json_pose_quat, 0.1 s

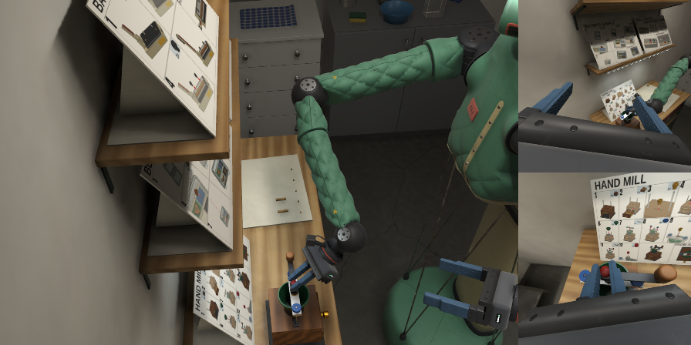R 745 307 248, 76 18 -62, 23 -97 0, 17. L 527 610 684, 82 -55 -16, -57 -74 -35, 110. Base. Camera 862 1073 1495, -4 -70 -72, -99 10 -5
{"right": {"position": [0.745, 0.307, 0.248], "rotation": [0.050, -0.893, -0.106, -0.434], "gripper": 0.017}, "left": {"position": [0.527, 0.610, 0.684], "rotation": [0.076, 0.676, -0.351, 0.644], "gripper": 0.110}, "base": [0.000, 0.000, 0.000]}

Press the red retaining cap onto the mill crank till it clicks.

{"right": {"position": [0.744, 0.307, 0.246], "rotation": [0.051, -0.893, -0.106, -0.435], "gripper": 0.001}, "left": {"position": [0.528, 0.610, 0.683]}}
